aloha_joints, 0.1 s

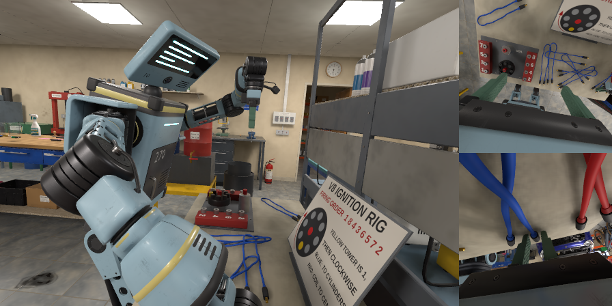R joints 96 65 -126 66 108 -94 1, 279 -574 16, -70 6 -71, -9 -100 1, 23. L joints 122 7 -72 77 -75 113 -103, 433 -1 430, 0 0 -100, 0 -100 0, 110. Torso joints 492. Base. Camera 417 -860 455, -7 98 -16, 100 8 5
[2.135, 0.118, -1.254, 1.346, -1.310, 1.979, -1.806, 1.00, 1.679, 1.130, -2.202, 1.157, 1.881, -1.649, 0.023, 0.21, 0.492, 0.000, 0.000, 0.000]

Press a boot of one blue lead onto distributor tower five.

[2.135, 0.118, -1.254, 1.346, -1.310, 1.979, -1.806, 1.00, 1.680, 1.129, -2.202, 1.160, 1.878, -1.649, 0.022, 0.21, 0.492, 0.000, 0.000, 0.000]
